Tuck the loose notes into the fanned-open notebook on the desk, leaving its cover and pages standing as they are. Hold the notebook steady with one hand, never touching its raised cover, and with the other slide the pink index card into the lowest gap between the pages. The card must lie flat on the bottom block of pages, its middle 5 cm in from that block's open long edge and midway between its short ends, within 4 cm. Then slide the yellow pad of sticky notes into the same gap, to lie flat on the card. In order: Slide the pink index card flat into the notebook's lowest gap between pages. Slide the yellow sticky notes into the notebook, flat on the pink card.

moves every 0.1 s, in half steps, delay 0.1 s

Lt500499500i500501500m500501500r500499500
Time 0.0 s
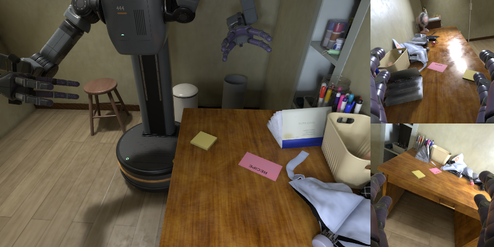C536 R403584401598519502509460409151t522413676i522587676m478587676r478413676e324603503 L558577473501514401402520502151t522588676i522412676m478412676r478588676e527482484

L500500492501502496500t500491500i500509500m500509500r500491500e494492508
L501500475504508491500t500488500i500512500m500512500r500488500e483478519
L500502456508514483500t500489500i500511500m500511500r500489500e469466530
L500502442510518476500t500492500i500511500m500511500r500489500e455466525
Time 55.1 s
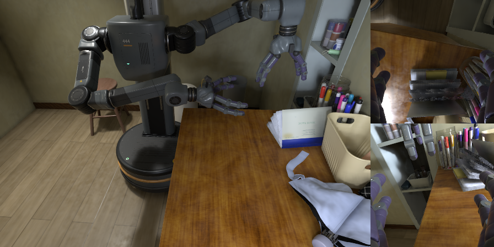C536 R551620457599510513511521403151t522413676i522587676m478587676r478412676e381630467 L596605465509600502599491511151t522589676i522413676m478413676r478588676e573557569

R481494499e479496500 L496482499
Re496498499 L500498500500500500500
hold
hold
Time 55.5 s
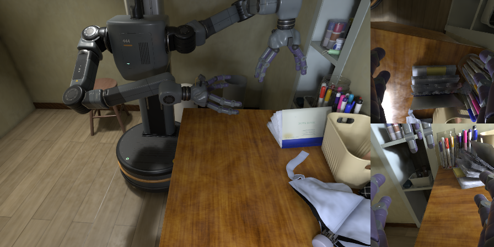C536 R545619457599510514511521403151t522413675i522587675m478587676r478412676e375629467 L595600465511599501599489511151t522588676i522413676m478413676r478588676e572557570

hold
hold
hold
hold
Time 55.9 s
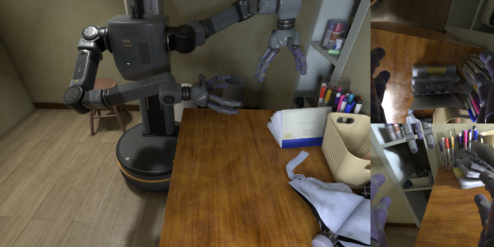C536 R545619457599510514511521403151t522413675i522587675m478587676r478412676e375629467 L595600465511599501599489511151t522588676i522413676m478413676r478588676e572557570

hold
hold
hold
hold
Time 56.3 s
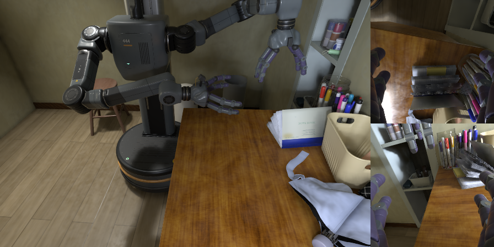C536 R545619457599510514511521403151t522413675i522587675m478587676r478412676e375629467 L595600465511599501599489511151t522588676i522413676m478413676r478588676e572557570

done
